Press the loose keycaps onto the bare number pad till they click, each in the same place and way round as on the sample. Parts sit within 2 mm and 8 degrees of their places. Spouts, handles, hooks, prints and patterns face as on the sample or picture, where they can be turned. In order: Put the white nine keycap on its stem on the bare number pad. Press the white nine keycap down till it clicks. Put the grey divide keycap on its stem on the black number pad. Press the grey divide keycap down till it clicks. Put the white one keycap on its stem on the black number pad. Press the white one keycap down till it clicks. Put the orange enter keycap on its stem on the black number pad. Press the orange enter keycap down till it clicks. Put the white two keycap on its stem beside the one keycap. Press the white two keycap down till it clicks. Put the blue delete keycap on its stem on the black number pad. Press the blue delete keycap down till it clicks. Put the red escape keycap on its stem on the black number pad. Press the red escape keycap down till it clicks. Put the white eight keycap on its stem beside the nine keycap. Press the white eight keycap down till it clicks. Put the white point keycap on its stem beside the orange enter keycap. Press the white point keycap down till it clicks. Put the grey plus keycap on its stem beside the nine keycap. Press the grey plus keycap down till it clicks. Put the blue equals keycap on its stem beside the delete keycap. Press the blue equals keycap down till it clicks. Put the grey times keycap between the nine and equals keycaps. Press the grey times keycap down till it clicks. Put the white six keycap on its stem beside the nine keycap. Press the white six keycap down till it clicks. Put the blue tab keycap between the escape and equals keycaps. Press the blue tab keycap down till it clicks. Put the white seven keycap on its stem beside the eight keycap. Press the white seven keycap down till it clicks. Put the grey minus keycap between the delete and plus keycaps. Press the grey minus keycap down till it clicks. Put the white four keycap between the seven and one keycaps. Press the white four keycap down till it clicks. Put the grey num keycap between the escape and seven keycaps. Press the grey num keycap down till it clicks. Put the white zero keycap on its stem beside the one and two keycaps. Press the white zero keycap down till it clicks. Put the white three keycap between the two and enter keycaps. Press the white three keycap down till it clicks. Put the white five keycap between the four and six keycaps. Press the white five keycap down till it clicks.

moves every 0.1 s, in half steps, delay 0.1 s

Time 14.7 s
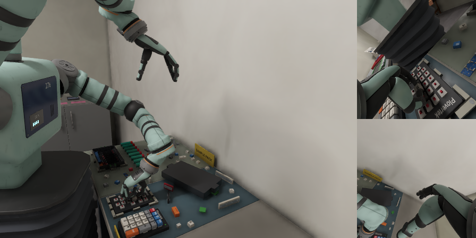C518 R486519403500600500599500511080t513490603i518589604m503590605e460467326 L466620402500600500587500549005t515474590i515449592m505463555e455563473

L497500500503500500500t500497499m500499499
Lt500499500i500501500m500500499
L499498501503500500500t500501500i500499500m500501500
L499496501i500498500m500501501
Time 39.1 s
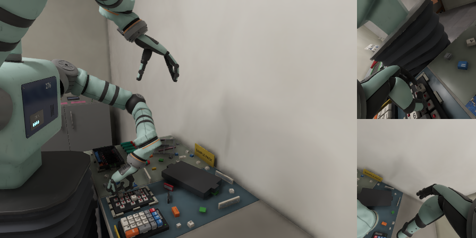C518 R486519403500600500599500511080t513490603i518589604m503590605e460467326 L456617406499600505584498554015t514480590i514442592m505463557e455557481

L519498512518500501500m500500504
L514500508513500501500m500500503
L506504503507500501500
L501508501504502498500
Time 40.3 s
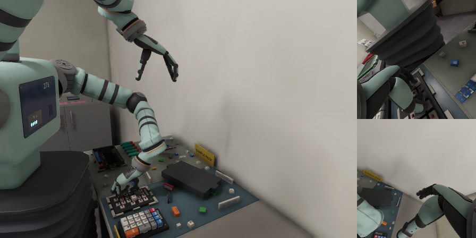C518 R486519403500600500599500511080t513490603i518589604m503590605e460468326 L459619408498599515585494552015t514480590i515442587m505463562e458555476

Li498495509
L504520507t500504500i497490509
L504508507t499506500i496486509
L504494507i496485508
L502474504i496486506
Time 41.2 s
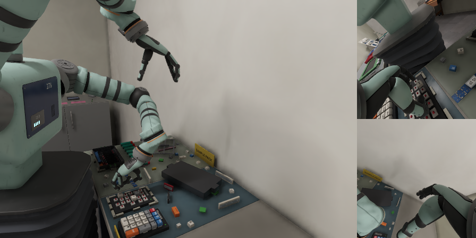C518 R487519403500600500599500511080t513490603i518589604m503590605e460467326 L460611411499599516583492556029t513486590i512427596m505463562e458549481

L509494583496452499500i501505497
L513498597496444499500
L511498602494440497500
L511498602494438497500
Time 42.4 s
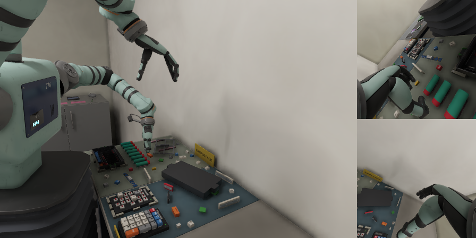C518 R486519404500600500599500511080t513490603i518589604m503590605e460467326 L468609476497600500461499592025t513487590i513435591m505463562e404528526

L506534561501462496500
L505544535503476497500
L500546514501490499500
L499538501
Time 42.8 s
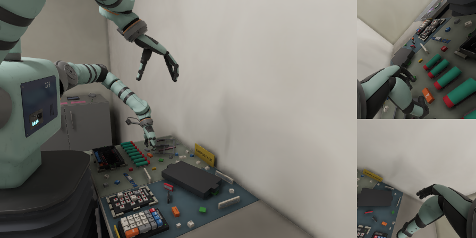C518 R486519404500600500599500511080t513490603i518589604m503590605e460467326 L470616487500600500440500580025t513487590i513435591m505463562e401530526

L497528497
L498516496
L499506499
hold
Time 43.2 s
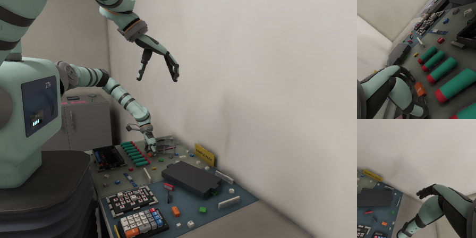C518 R486519404500600500599500511080t513490603i518589604m503590605e460467326 L470623488500600500439500579025t513487590i513435591m505463562e402535526

hold
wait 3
L498496496
hold
hold
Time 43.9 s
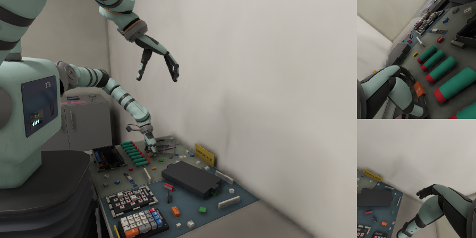C518 R486519404500600500599500511080t513490603i518589604m503590605e460467326 L470624488500600500439500580025t513487590i513435591m505463562e402535526

hold
Lt501496500i501505500
L497498500500498500500
Li501505500
Li500505500
Lt500498500i500505500
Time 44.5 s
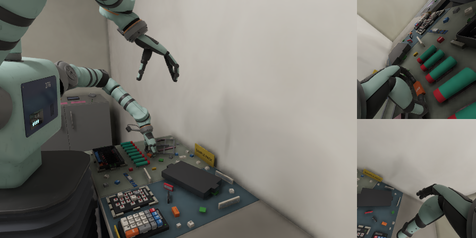C518 R486519404500600500599500511080t513490603i518589604m503590605e460467326 L470624488500600500439500579019t514483590i514440591m505463562e402535526

Lt499501500i500501500
Lt499498499i500502498m500500498
Lt500498499m500500497
Lt501496499i501504499
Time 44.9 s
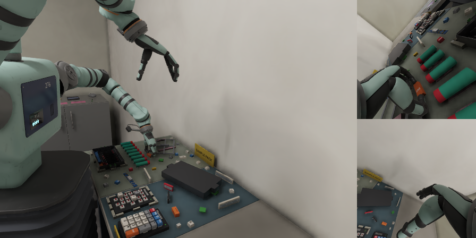C518 R486519404500600500599500511080t513490603i518589604m503590605e460467326 L470624488500600500439500579018t513483590i514441591m505463561e402535526

Lm500500497
hold
L499494499t500497499m500500497
L499482499
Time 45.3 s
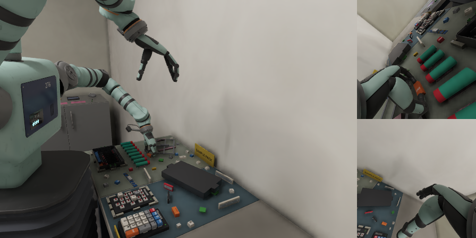C518 R486519404500600500599500511080t513490603i518589604m503590605e460467326 L470624488500600500439500579018t514482590i514441592m505463558e402535526

L500466497
L498448493500502500500i500505498m500499498
L497436483500508500500
L495444459500520500500
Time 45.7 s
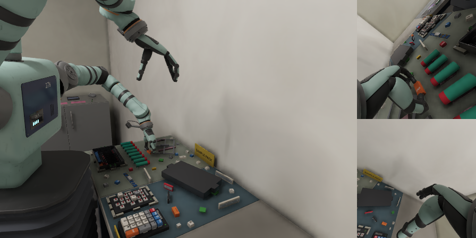C518 R486519404500600500599500511080t513490603i518589604m503590605e460467326 L470615487500600500440500580018t514482591i514441592m505463555e401528526

L492462435500532500500
L490480414500542500500e535512495
L489490401500550500500
L487496394500554500500
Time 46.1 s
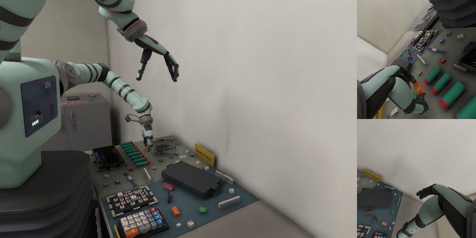C518 R486519404500600500599500511080t513490603i518589604m503590605e460467326 L468609475500600500459500591018t514482591i514441591m505462554e405529526

L487498391499556501500
L486496390499556501500
L486496390500554500500
L487496391500554500500
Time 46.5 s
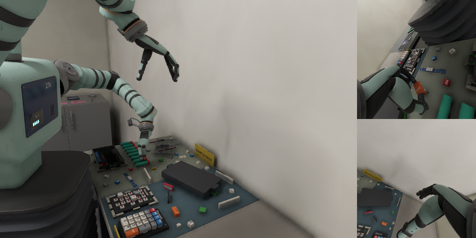C518 R486519404500600500599500511080t513490603i518589604m503590605e460467326 L465609448500600500506500600018t514482591i514441591m505462554e424541518

L487496391500556500500
L486498393500554500500
L486498393500554500500e589524414
L487496391500554500500
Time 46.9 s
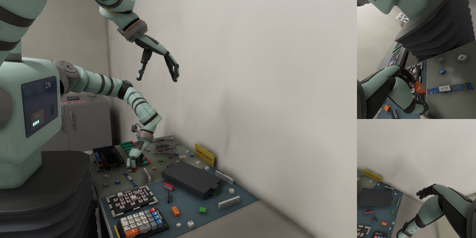C518 R486519404500600500599500511080t513490603i518589604m503590605e460467326 L463609427500600500542499591018t514482591i514441591m505462554e438548507

L487496394500554500500
L486498399500552500500
L487502406500546500500
L489512430499534499500
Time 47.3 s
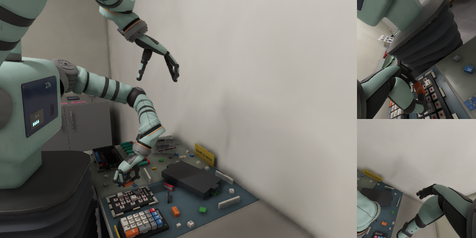C518 R486519403500600500599500511080t513490603i518589604m503590605e460467326 L460609401500600501579499562018t514482591i514441591m505462554e459552477

L493522455499522499500
L495526479500512500500
L497524494
L499514501499500499500
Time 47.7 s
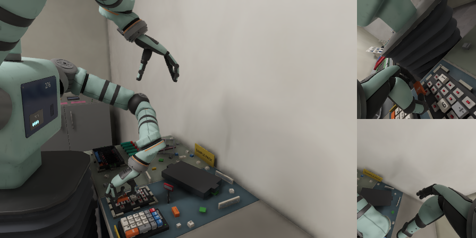C518 R486519403500600500599500511080t513490603i518589604m503590605e460467326 L459614392500600501587500549018t514482591i514441591m505462554e460556468

L499506501
hold
hold
hold
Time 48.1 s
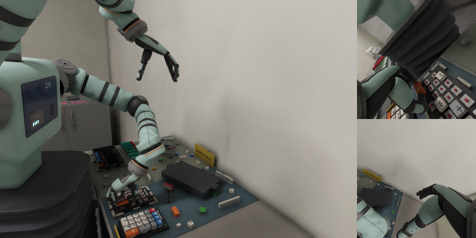C518 R486519403500600500599500511080t513490603i518589604m503590605e460467326 L459616393500600500587500549018t514482591i514441591m505462554e459556469

Lt499497499i501505499
hold
L497498503
hold
hold
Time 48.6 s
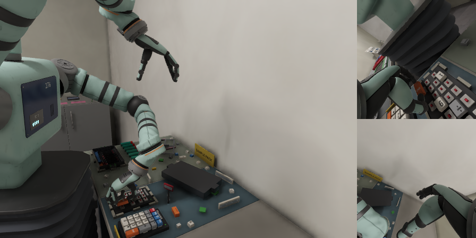C518 R486519403500600500599500511080t513490603i518589604m503590605e460467326 L459616393500600500587500549018t514482591i514441592m505462554e459556469

hold
L497500500
L496504499
L496508499
L497510500
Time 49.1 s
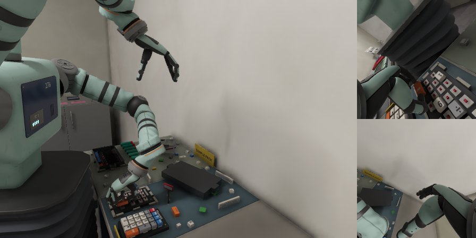C518 R486519403500600500599500511080t513490603i518589604m503590605e460467326 L458617393500600500587500549018t514482591i514441592m505462554e459557469

L499508499
hold
L497500500
hold
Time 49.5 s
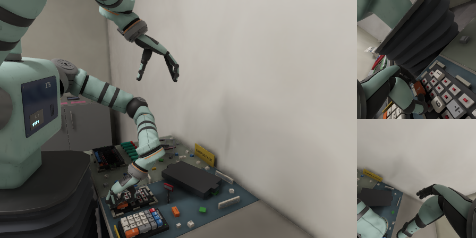C518 R486519403500600500599500511080t513490603i518589604m503590605e460467326 L459619393500600500587500549018t514482591i514441592m505462554e459558468

hold
L500498500503500500500t500498499i501504499
L499498499504500501500t500499500i500501500
L497498500t500501500i500499500
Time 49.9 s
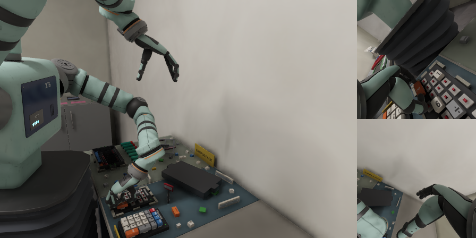C518 R486519403500600500599500511080t513490603i518589604m503590605e460467326 L459619393500600502587499549018t514482591i515441592m505462554e459558468

L499496501t500502500
L499490501t500503500i500498500
L500486500t500503500i500497500
L503488503501500499500t499503500i499496500
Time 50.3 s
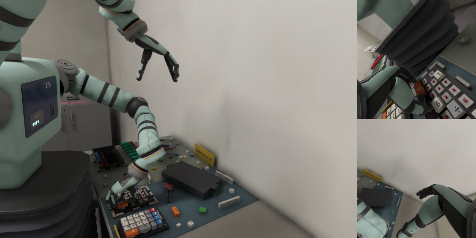C518 R486519403500600500599500511080t513490603i518589604m503590605e460467326 L459618393500600502587499549021t514484591i514439592m505462554e459557468

L509492505504500498500m500501504
L513496507508500500500t500501500m500501506
L517498508513500501500m500501506
L519498509514500502500m500500504
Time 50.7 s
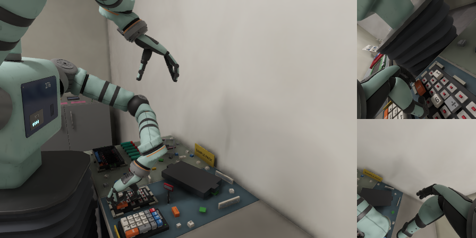C518 R486519403500600500599500511080t513490603i518589604m503590605e460467326 L461617394500600507587497549025t513487591i513436592m505463559e461554466

L516498509513500501500
L509500505508500500500
L504502504504500498500m500500501
L503508503504500498500
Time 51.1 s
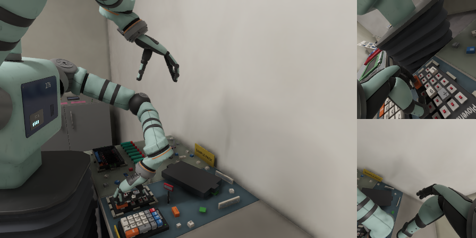C518 R486519403500600500599500511080t513490603i518589604m503590605e460467326 L464618396499599515587494549025t513487591i513436592m505463562e462553463

L501514501i500499500
L499518501500500497500
L500522503501500496500
L504522504i499498503
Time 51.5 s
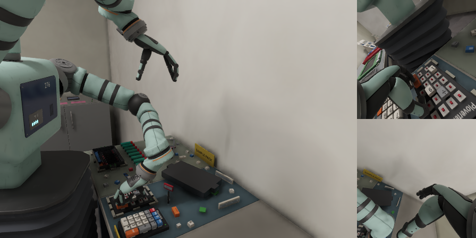C518 R486518403500600500599500511080t513490603i518589604m503590605e460467326 L464619396499599515587493549024t513487591i514437588m505463562e462553462

L504522504i498497505
L503522506i498497506
Li498497507
Li497497508
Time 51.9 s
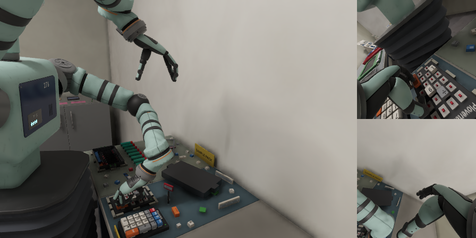C518 R486519403500600500599500511080t513490603i518589604m503590605e460467326 L464619396499599515587494549024t513487591i514436587m505463562e462554462

Li497496509
L504520504t500497500i498499507
L504508504t500495499i499502504
L504490504i500503503
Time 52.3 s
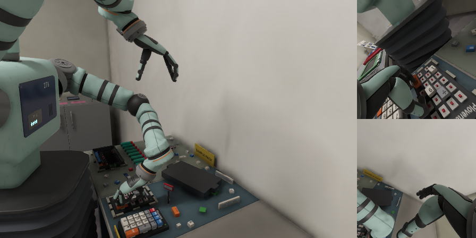C518 R486519403500600500599500511080t513490603i518589604m503590605e460467326 L464619396498599515587494549024t513486591i514437588m505463562e462554462

L504462504
L503436506501496496500t501498500i501505500
L510436518500488497500i501505500
L521454533499478499500t500501500i500502500
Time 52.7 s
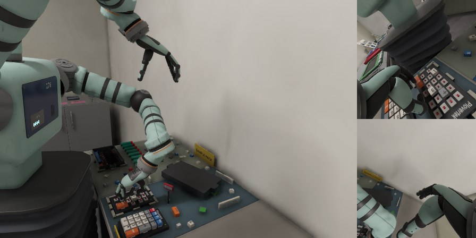C518 R487519403500600500599500511080t513490603i518589604m503590605e460467326 L466610398501599516586491551017t514481590i514441591m505463562e464546467

L540474554497464500500t500493498i501508497m500500498
L557488571496452502500t500497500i500501500m500500501
L565496580494446500500t501497501m500500501
L568498586494444497500t501496499i501505499m500500499
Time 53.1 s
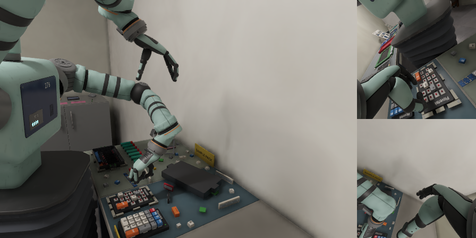C518 R486518403500600500599500511080t513490603i518589604m503590605e460467326 L475605408497599514570493571010t514478589i515446590m505464561e461544479

L568498586496444496500t500500501i500499501m500499500e466490565
L565498583497444497500m500500501
L565498583498442496500t500502501m500500501
L566498582497442494500t500501500
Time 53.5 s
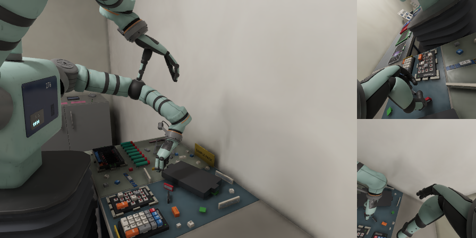C518 R486519404500600500599500511080t513490603i518589604m503590605e460467326 L492605429493600507528495596010t514477591i515445592m505463562e451542496

L566498582497444494500
L567496583497444494500
L566498582500444494500
L566498582500444494500
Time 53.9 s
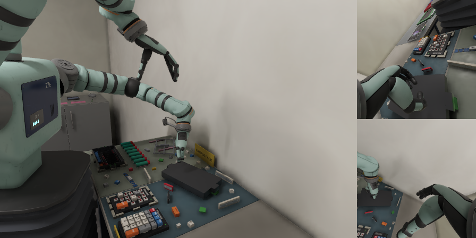C518 R486519404500600500599500511080t513490603i518589604m503590605e460467326 L507605448495600502484498599011t514477590i515444592m505463562e445542503

L565500580500442492500
L562508577501444493500e499498501
L556528566501452496500e508510488
L547544552501462496500
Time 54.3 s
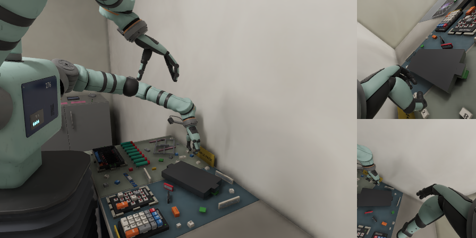C518 R486518404500600500599500511080t513490603i518589604m503590605e460467326 L522607467498600500444499583011t514477590i515444592m505463562e445542503

L529556533501474496500
L513556512503488497500
L503546500503496497500
L498532496
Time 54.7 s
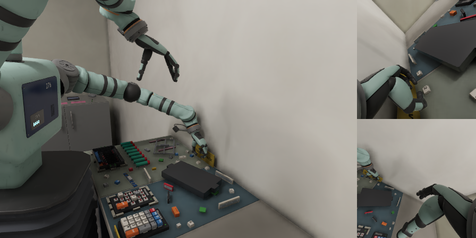C518 R487519404500600500599500511080t513490603i518589604m503590605e460467326 L528618473499600500431500573011t514477590i515444592m505463562e446548500

L496518496
L497506497
L498500496
hold
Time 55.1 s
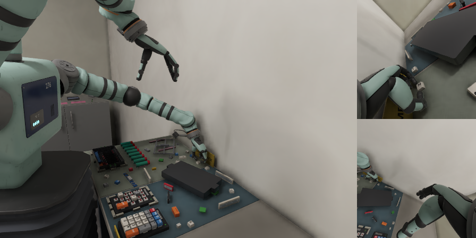C518 R486519404500600500599500511080t513490603i518589604m503590605e460467326 L528623474500600500431500572011t514477590i515444592m505463562e446552497

hold
L497496497
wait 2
L497496497
L497496494
hold
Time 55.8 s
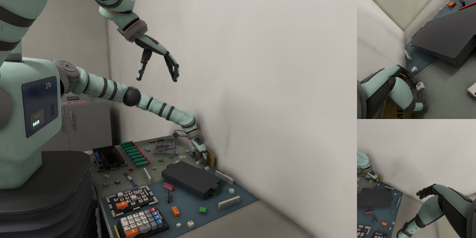C518 R486519404500600500599500511080t513490603i518589604m503590605e460467326 L528623473500600500431500573011t514477590i515444592m505463562e446552497

hold
hold
L496496496500514500500t500495500i500505500
L496496493500528500500
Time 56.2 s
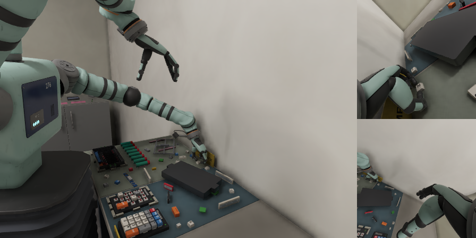C518 R486519404500600500599500511080t513490603i518589604m503590605e460467326 L528623473500600500434500576010t514477590i515445592m505463562e447552497

L497496494500520500500i500505500
Li501505500
Lt500503500i500501500
Lt500500499i500503498m500500499
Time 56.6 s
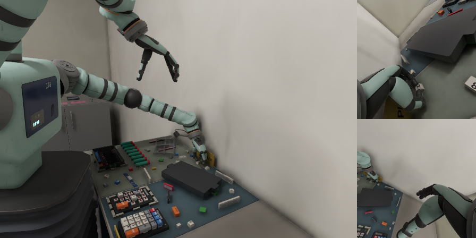C518 R486519404500600500599500511080t513490603i518589604m503590605e460467326 L528623472500600500441500581005t514474591i515449593m505463562e448553495

Lt500498498i500503497m500500497
Lt501496498i501504498
Lm500500497
Lm500500497
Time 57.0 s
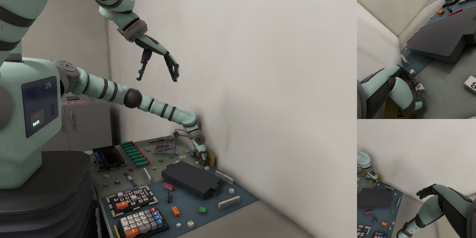C518 R486519404500600500599500511080t513490603i518589604m503590605e460467326 L528623472500600500441500581005t515474590i515450591m505463560e448553495

L497496497
L497494497t500496499m500500497
L497482497
L497464497
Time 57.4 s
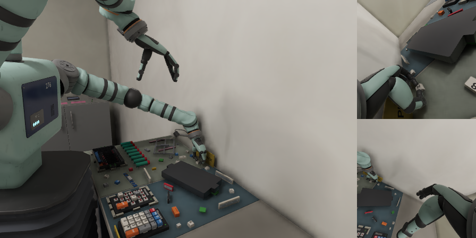C518 R486519404500600500599500511080t513490603i518589604m503590605e460467326 L528623472500600500441500581005t515474590i515450592m505463556e448553495

L496442496500504500500m500499498
L491426492500510500500e498456523
L480432481500524500500
L468448470500538500500
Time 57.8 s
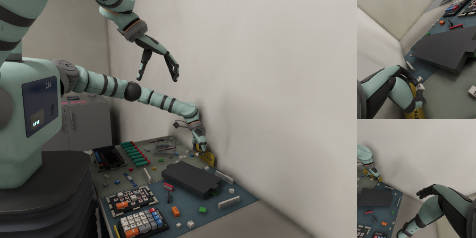C518 R486519404500600500599500511080t513490603i518589604m503590605e460467326 L526609470501600500449500586005t515474590i515450592m505462554e446544501

L456468459499552501500
L450484450499562501500
L448492448500568500500
L448496448501568501500
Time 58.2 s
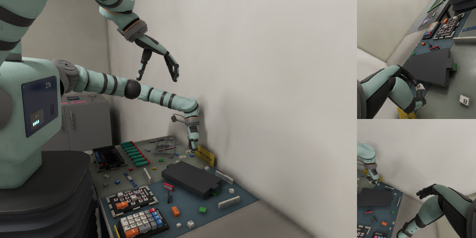C518 R486519404500600500599500511080t513490603i518589604m503590605e460467326 L516605461501600500492500600005t515474590i515450592m505462554e447544500

L446496446500568503500
L445496445499568501500e523500472
L446498446499568501500e525498471
L446498446500568503500
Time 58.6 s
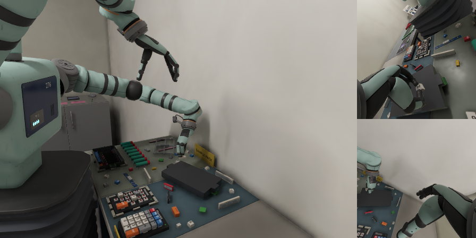C518 R486518404500600500599500511080t513490603i518589604m503590605e460467326 L506605451501600500536500593005t515474590i515450592m505462554e450544497

L446498446500568503500
L448498448500568500500
L448498448500568500500
L446496446500568503500
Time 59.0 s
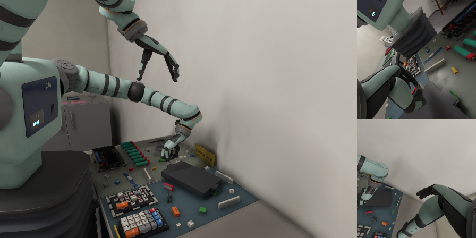C518 R486519404500600500599500511080t513490603i518589604m503590605e460467326 L493605438501600500582499558005t515474590i515450592m505462554e455545489

L446496449500568503500
L446498449500566500500
L448498448500566500500
L449496449501566501500
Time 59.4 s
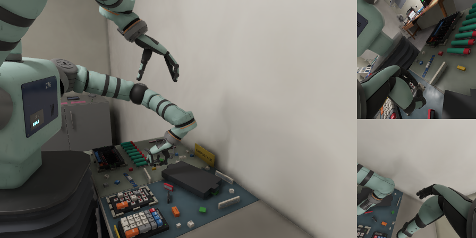C518 R486519403500600500599500511080t513490603i518589604m503590605e460467326 L482605428501600500599499515005t515474590i515450592m505462554e458546483

L448498451501566501500
L448498451500566500500
L446498449500566500500
L446496449500566500500
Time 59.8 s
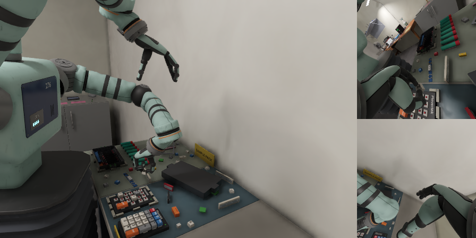C518 R486519403500600500599500511080t513490603i518589604m503590605e460467326 L469605416501600500591499458005t515474590i515450592m505462554e464545468

L448496451500566503500
L450498450500564503500
L455504457500554500500e507492438
L462512467500542500500e503498450
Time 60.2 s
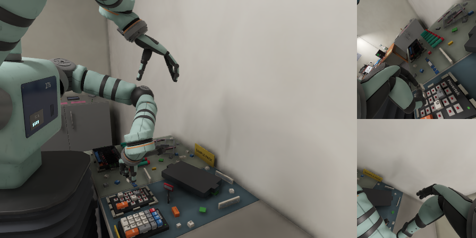C518 R486519403500600500599500511080t513490603i518589604m503590605e460467326 L459606405500600501561500421005t515474590i515450592m505462554e466544454

L475526479500528500500e495518468
L488538492500514500500
L496536499
L497528500
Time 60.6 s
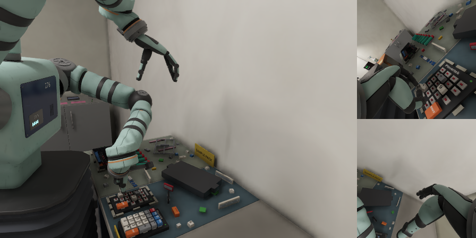C518 R486519403500600500599500511080t513490603i518589604m503590605e460467326 L456612402500600501549501413005t515474590i515450592m505462554e465547449

L499516501
L499506501499500499500
hold
hold
